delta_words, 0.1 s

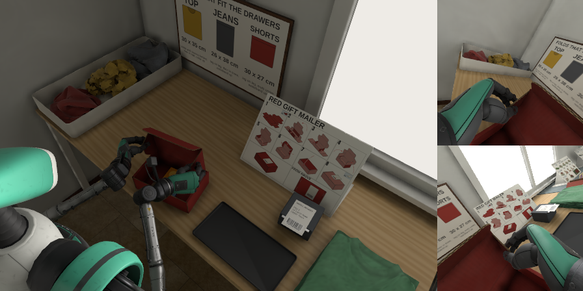R -78 900 685, 16 46 88, 99 -7 -14, 0, tips 18 41 124, 23 58 126, 6 55 124, -10 43 56, -22 42 51. L -259 900 786, 64 45 63, 68 6 -73, 0, tips 19 -40 124, 28 -55 127, 6 -52 124, -10 -43 56, -22 -42 51. Base. Camera 1854, 1 76 65, 100 -1 0

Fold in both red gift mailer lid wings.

R left 10 down 18 near 14 ccw 1 tipleft 1 open 1t498519492i497484494m500491495r500499500l501500500 L down 14 near 19 cw 1t497477490i491518493m499507497r500500500l501500501 B500500500
